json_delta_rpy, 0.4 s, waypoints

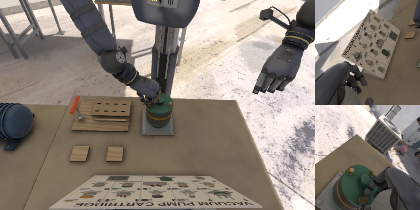R 428 38 1000, -1 3 -100, -29 96 4, 8, tips 15 30 125, 16 64 125, 7 43 74, -10 41 66, -22 40 58. L 418 370 1151, 1 0 -100, -91 42 -1, 15, tips 17 -26 106, 17 -68 108, 7 -44 74, -10 -40 66, -21 -39 59. Base. Camera 865 143 1490, -65 -11 -75, -23 97 6

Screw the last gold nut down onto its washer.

{"right": {"position": {"x": -0.1, "y": -0.8, "z": -1.0}, "rotation": {"roll": -0.2, "pitch": 0.2, "yaw": 40.0}, "thumb": {"thumb_x": -0.3, "thumb_y": 0.1, "thumb_z": 0.0}, "index": {"index_x": 0.0, "index_y": -0.8, "index_z": -0.1}, "middle": {"middle_x": -0.1, "middle_y": 0.1, "middle_z": -0.5}, "ring": {"ring_x": 0.0, "ring_y": 0.2, "ring_z": -0.9}, "little": {"little_x": 0.2, "little_y": 0.1, "little_z": 0.3}}, "left": {"position": {"x": 0.2, "y": -0.3, "z": -0.6}, "rotation": {"roll": 0.1, "pitch": 0.1, "yaw": -0.2}, "grip": 0.16, "thumb": {"thumb_x": -0.1, "thumb_y": 0.6, "thumb_z": 0.7}, "index": {"index_x": 0.0, "index_y": -0.5, "index_z": 0.0}, "middle": {"middle_x": 0.0, "middle_y": -0.1, "middle_z": -0.1}, "ring": {"ring_x": -0.1, "ring_y": 0.7, "ring_z": -0.1}, "little": {"little_x": -0.3, "little_y": -0.3, "little_z": -0.3}}, "base": {"forward": -0.3, "left": 0.0, "turn_left": 0.0}}
